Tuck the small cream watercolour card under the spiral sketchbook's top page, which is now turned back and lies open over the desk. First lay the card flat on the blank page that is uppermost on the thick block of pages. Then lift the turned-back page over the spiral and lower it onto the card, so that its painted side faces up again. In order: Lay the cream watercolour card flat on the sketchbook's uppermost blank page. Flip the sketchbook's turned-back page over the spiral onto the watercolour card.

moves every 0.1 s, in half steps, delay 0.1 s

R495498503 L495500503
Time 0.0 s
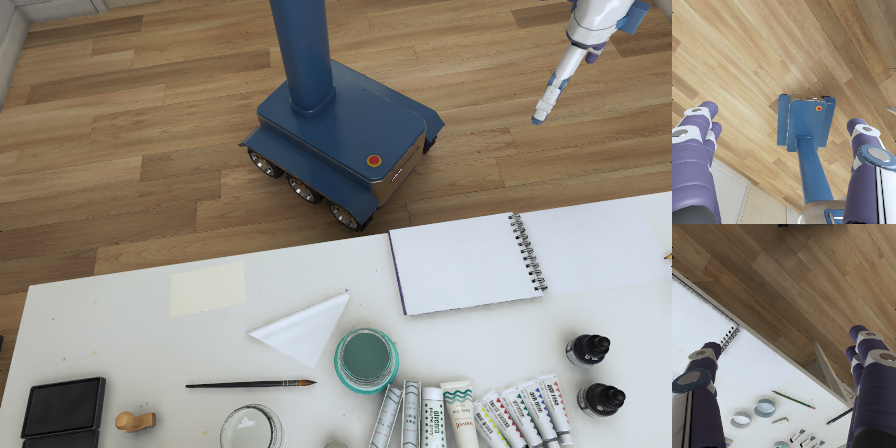C562 R573614363500600500561500579126t500425646i512574647m488574647e510523412 L621567469500600500439500421126t500575645i512426647m488426647e553495522

R498490502 L498490502
R497478504e524530482 L498478502e536506470
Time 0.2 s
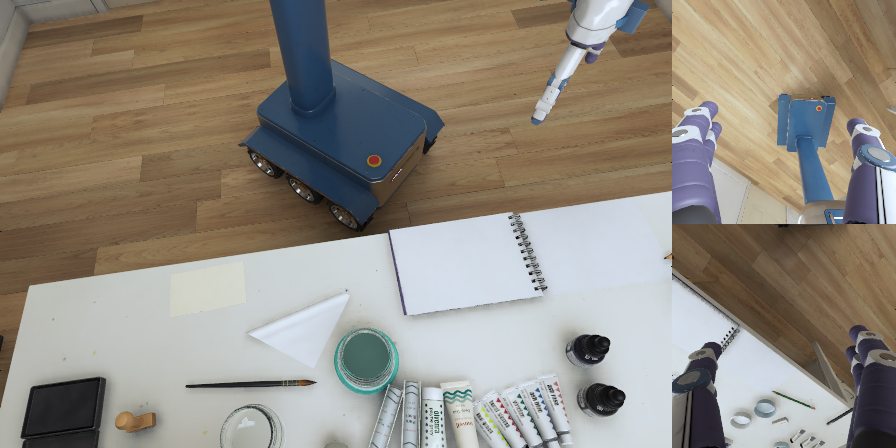C562 R574613363500600500561500579126t500425646i512574647m488574647e510523412 L621567469500600500439500421126t500575645i512426647m488426647e553495521

R495462503e524512482 L495464503e536486472
R495456505e524506482 L495458505e536480470
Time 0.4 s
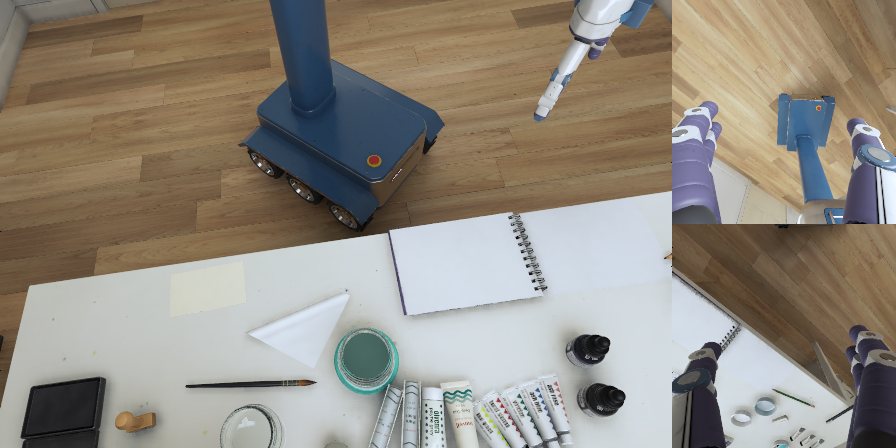C562 R574609363500600500561500579126t500425646i512574647m488574647e510519412 L621563469500600500439500421126t500575645i512426647m488426647e553491522

R495460505e524510480 L495460503e538484471
R495472503e524522480 L498472502e538496471
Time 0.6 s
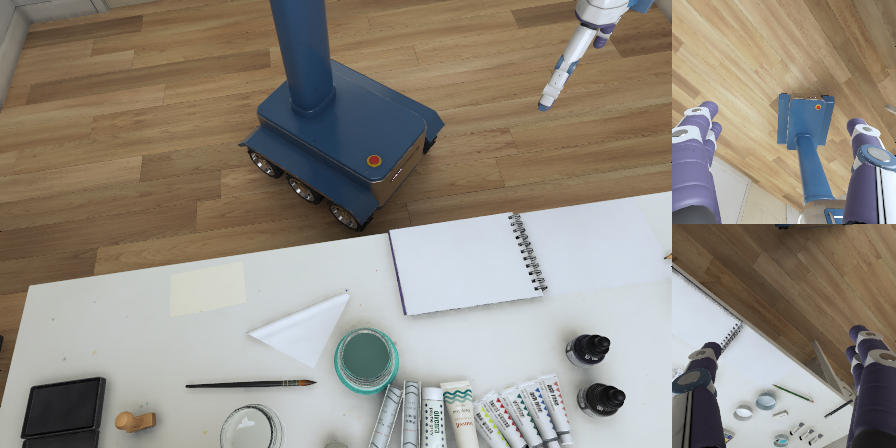C562 R574605363500600500561500579126t500425646i512574647m488574647e510515412 L621558469500600500439500421126t500575645i512426647m488426647e553486522

L498490502
hold
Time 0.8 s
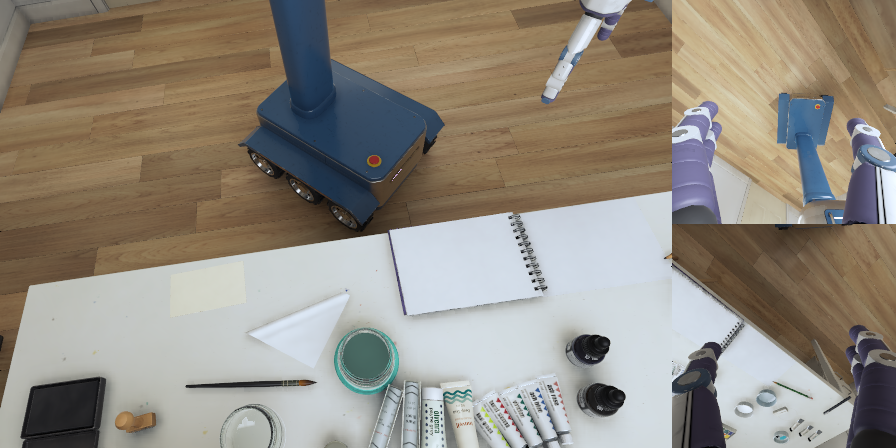C562 R573604363500600500561500579126t500425646i512574647m488574647e510513412 L621557469500600500439500421126t500575645i512426647m488426647e553485521

hold
hold
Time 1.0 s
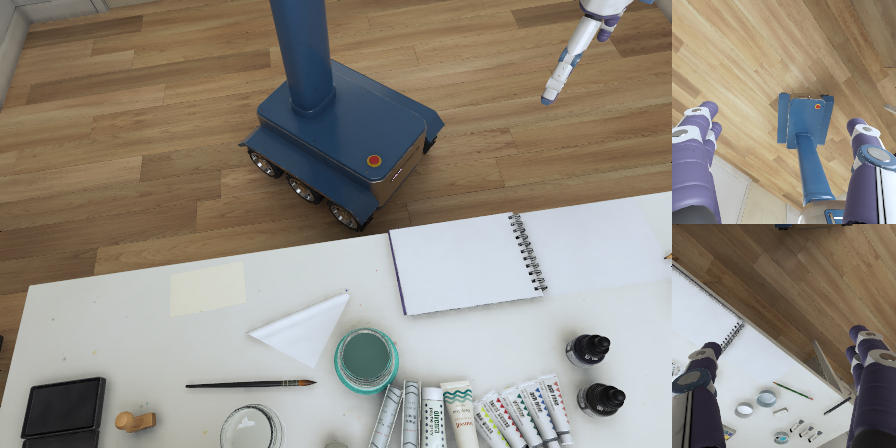C562 R574604363500600500561500579126t500425646i512574647m488574647e510513412 L621557469500600500439500421126t500575645i512426647m488426647e553485522

R478516500511512484500t500503500i500497500m500497500
R460538498522524470500t500512500i500488500m500488500
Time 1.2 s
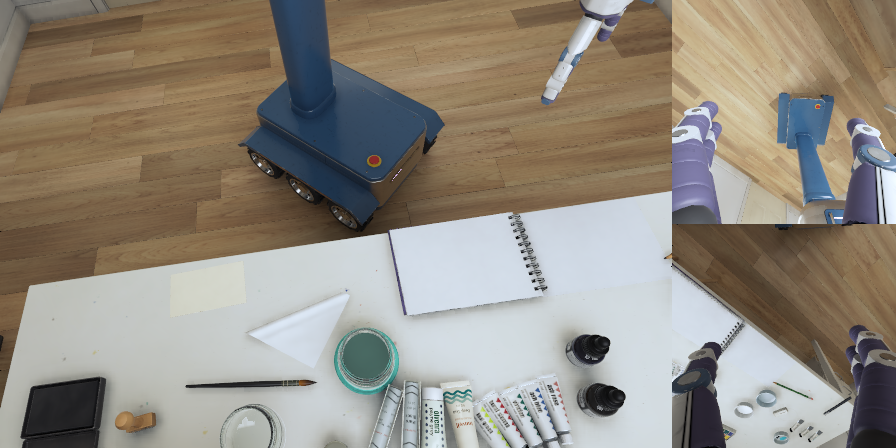C562 R573604363502600501562498578126t500425646i512574647m488574647e510513412 L621557469500600500439500421126t500575645i512426647m488426647e553485522

R452542497525530466500
R453540499525532466500t500510499i500489499m500489499
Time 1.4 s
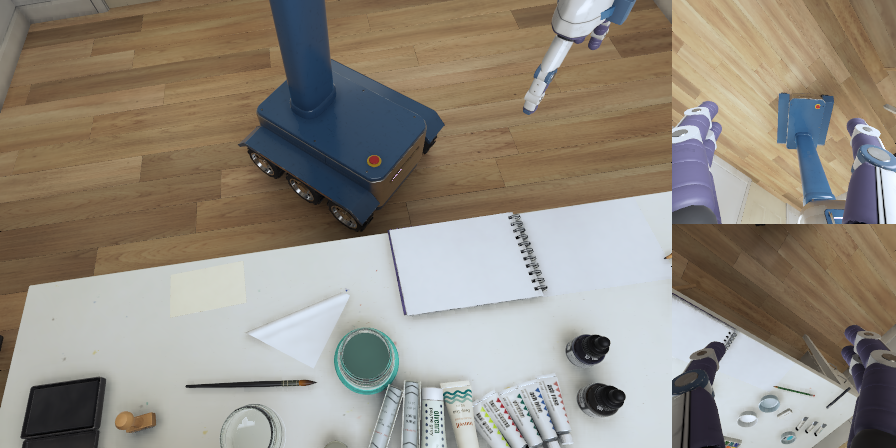C562 R568610363518598512570478568112t500435646i512564647m488564647e501511405 L621557469500600500439500421126t500575645i512426647m488426647e553485522

R454536507523534468500t500507499i500490499m500490499
R454532516522538470500t500506500i500489500m500489500
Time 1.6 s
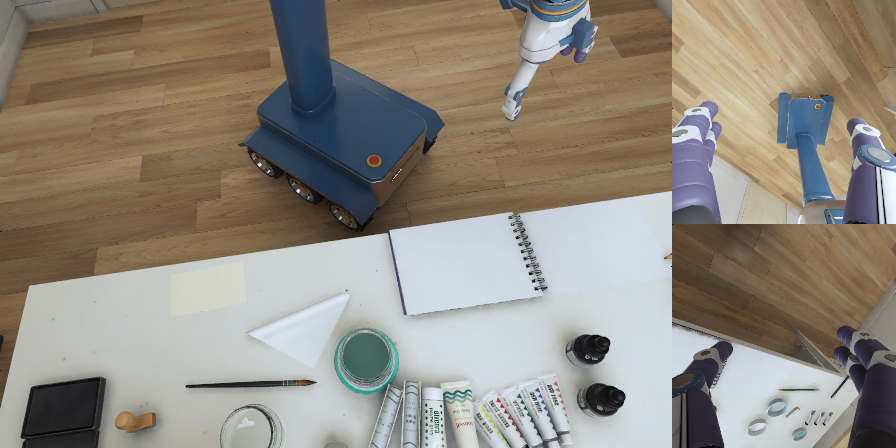C562 R565614363529594517574467559105t500438646i512560647m488560647e497510402 L621557469500600500439500421126t500575645i512426647m488426647e553485522

R453530519521540476500t500506500i500488500m500488500
R450532525521542478500t500506500i500487500m500487500
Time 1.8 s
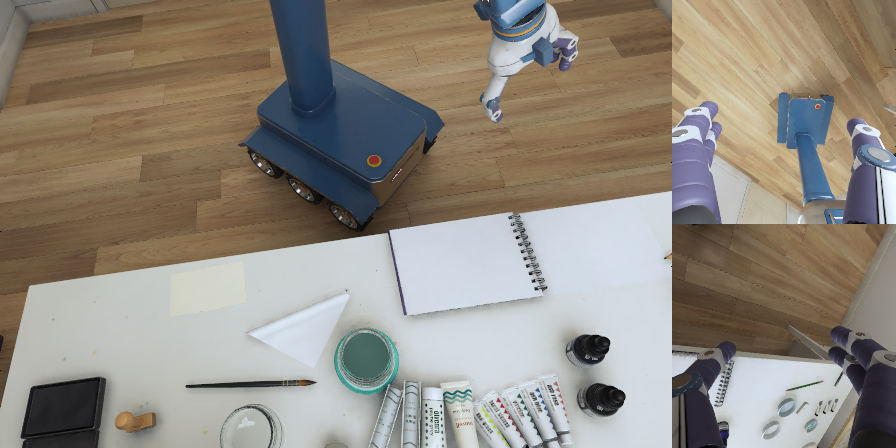C562 R560618365544588519578452541092t500443646i512551647m488551647e484510394 L621557469500600500439500421126t500575645i512426647m488426647e553485522

R447532532520544481500t500507500i500488500m500488500
R446528536519542485500t500508500i500488500m500488500
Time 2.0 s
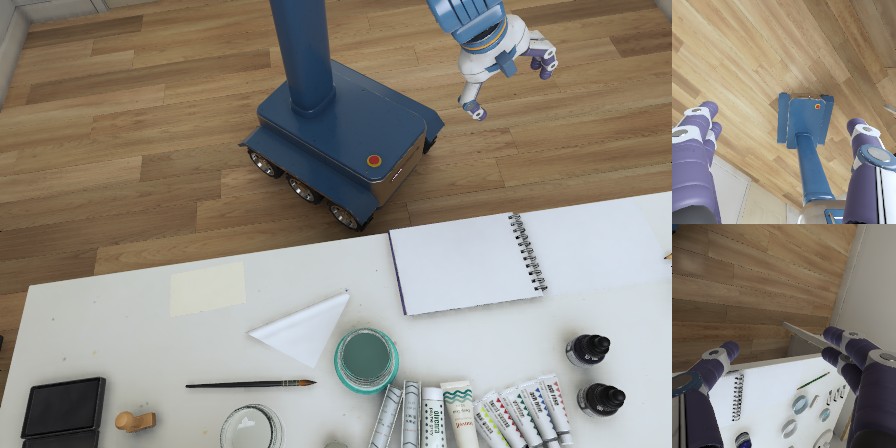C562 R556621368552583518579445528083t500445645i512546646m488546646e479511392 L621557469500600500439500421126t500575645i512426647m488426647e553485522

R463516523512526492500t500509500i500488500m500488500
Rt500509500i500489500m500489500
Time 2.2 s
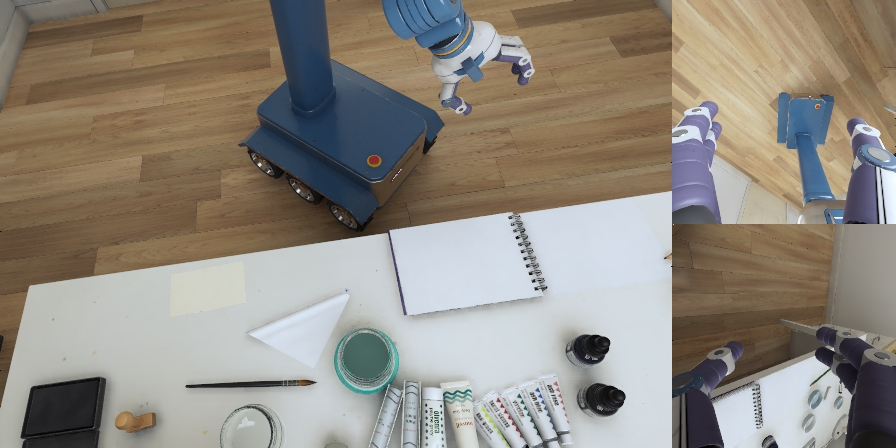C562 R551624372559579516579440513072t500450646i512539647m488539647e470512388 L621557469500600500439500421126t500575645i512426647m488426647e553485522

R494498501t500509500i500495500m500495500
Rt500509500i500496500m500496500
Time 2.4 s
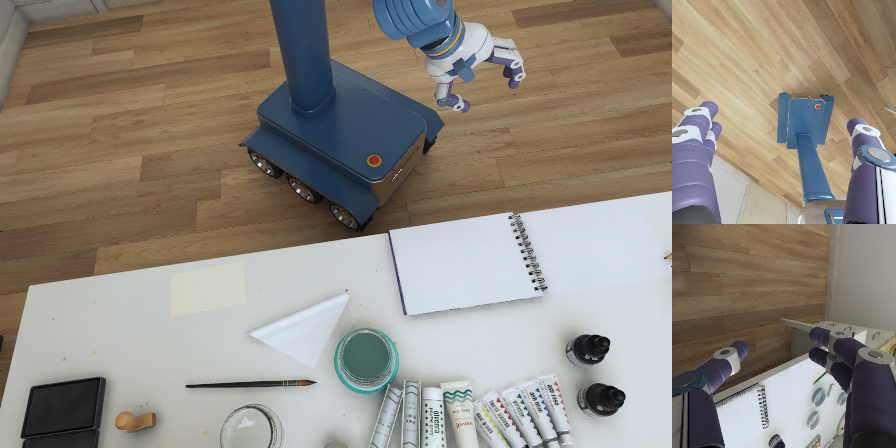C562 R551624372559579515579439511058t500457646i512532647m488532647e468513387 L621557469500600500439500421126t500575645i512426647m488426647e553485522

Rt500512500
Rt500504499i500495499m500495499
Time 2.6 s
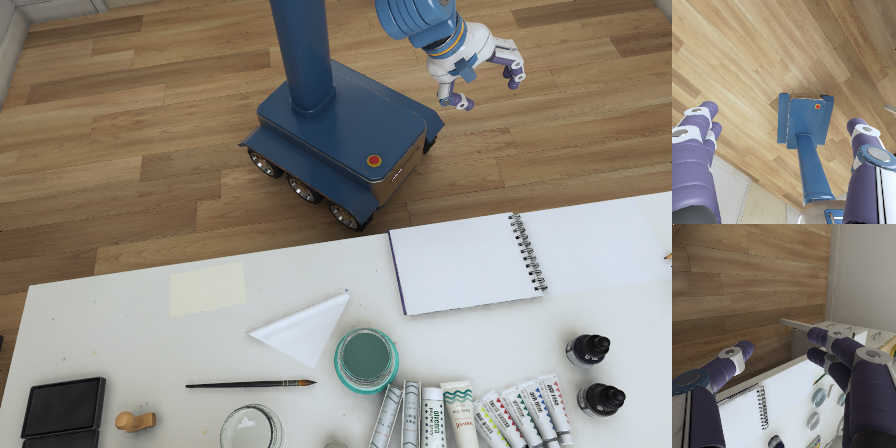C562 R551624372559579516579439511051t500463646i512531647m488531647e468513387 L621557469500600500439500421126t500575645i512426647m488426647e553485522

R490496500t500515497i500487497m500487497
R488494500t500504500i500497500m500497500
